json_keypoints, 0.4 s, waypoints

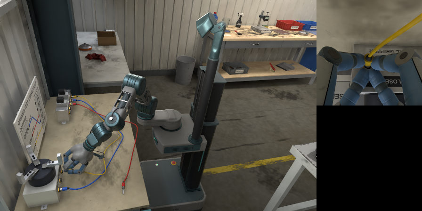R 648 329 66, 65 8 -75, 44 77 47, 11, tips 0 -21 156, 16 0 154, 0 9 152, -10 0 153. Base. Camera 416 1074 928, -20 -80 -56, -98 19 7
{"arm": {"points": [569.8, 319.4, 156.5, 641.4, 317.5, 59.0, 655.0, 341.2, 73.4], "thumb": [0.0, -20.6, 156.0], "index": [16.3, 0.0, 154.2], "middle": [0.0, 9.2, 152.3], "ring": [-10.1, 0.0, 152.5]}, "base": [0.0, 0.0, 0.000]}

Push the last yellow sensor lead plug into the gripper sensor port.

{"arm": {"points": [573.0, 319.6, 156.0, 646.9, 322.1, 61.0, 655.6, 337.5, 70.3], "thumb": [0.0, -8.8, 150.0], "index": [1.5, 0.0, 146.4], "middle": [0.0, -1.6, 146.5], "ring": [0.7, 0.0, 146.7]}, "base": [-0.1, 0.0, 0.000]}
